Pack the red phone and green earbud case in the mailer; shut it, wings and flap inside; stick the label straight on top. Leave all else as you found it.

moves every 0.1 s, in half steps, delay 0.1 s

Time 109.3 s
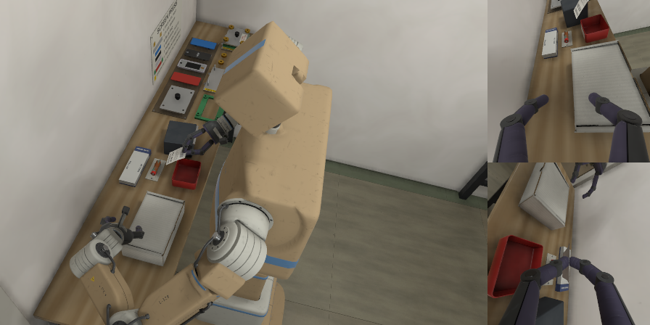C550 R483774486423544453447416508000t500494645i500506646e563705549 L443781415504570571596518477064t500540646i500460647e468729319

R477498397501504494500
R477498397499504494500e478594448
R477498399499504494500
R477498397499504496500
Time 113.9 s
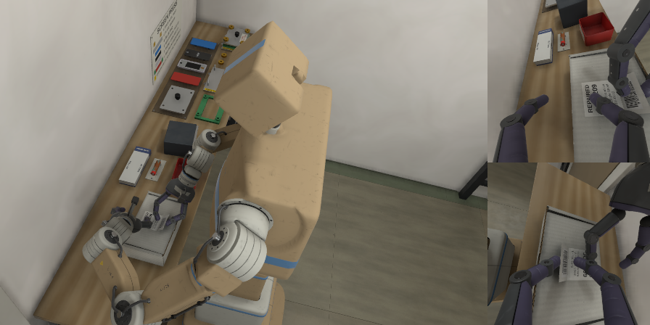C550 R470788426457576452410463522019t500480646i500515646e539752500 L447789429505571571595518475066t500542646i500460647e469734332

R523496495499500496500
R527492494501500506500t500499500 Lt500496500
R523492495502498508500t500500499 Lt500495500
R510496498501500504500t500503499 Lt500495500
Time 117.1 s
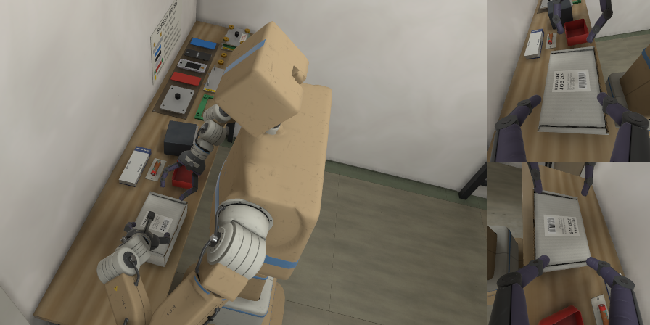C550 R475780453450574454415470543059t500461647i500537647e549742522 L461780409505571570597513480090t500554646i500447647e477731309

R487474589483530487500 L482480412498492490500
R489476587483528489500 L482478410497490488500
R494484555490518494500 L484480411499490488500
L486482417498490490500
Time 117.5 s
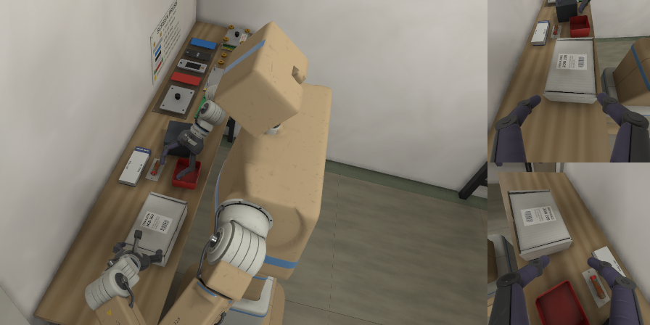C550 R472775471447573456424483563060t500462646i500538647e553732534 L457776391505572569599505487090t500554646i500447647e481721295

L490486445
L498494480500498498500
R502498500
hold
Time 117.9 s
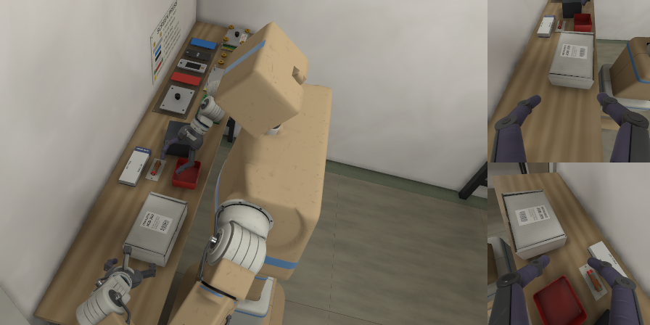C550 R472774473447573457426485566060t500462646i500538647e553730536 L455774379505572569600501492090t500554646i500447647e484715288

hold
hold
hold
L502498502
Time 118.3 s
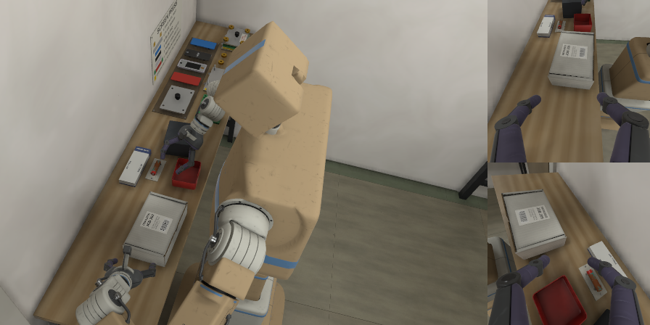C550 R472774474447573457426485566060t500462646i500538647e553730536 L455774379505572569600500492090t500554646i500447647e484715288

hold
hold
hold
hold
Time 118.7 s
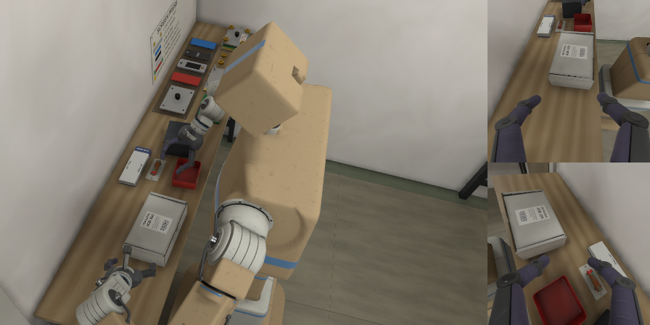C550 R472774474447573457426485566060t500462646i500538647e553730536 L455774380505572569600500492090t500554646i500447647e484715289

hold
hold
hold
hold
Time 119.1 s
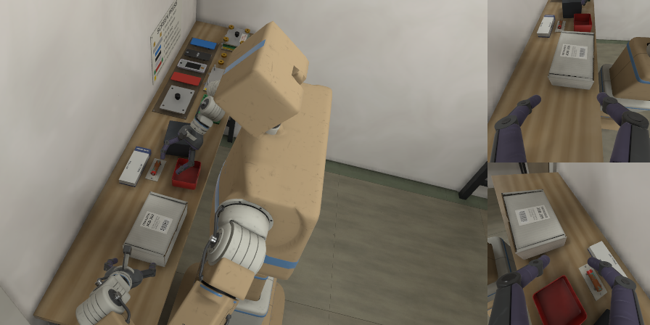C550 R472774474447573457426485566060t500462646i500538647e553730536 L455774380505572569600500492090t500554646i500447647e484715289

done
